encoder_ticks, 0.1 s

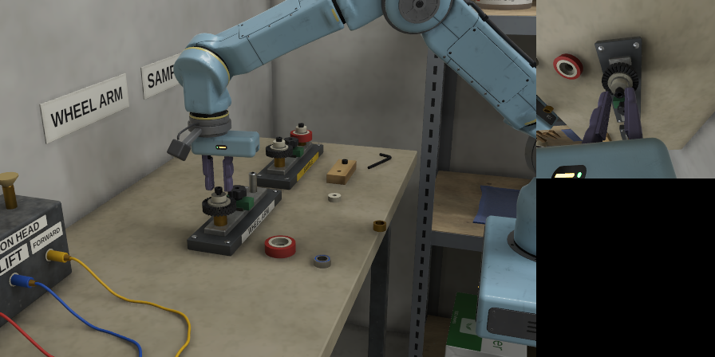R joints -34 42 -19 75 -7 76 75, 616 236 957, 0 0 -100, 99 11 0, 20. Torso joints 467. Camera 191 1119 1337, 33 -87 -36, -94 -34 -3
1665,2531,1830,2903,1967,2914,2906,20,467

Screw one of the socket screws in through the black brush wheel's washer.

1708,2524,1916,2901,1907,2906,2636,20,467
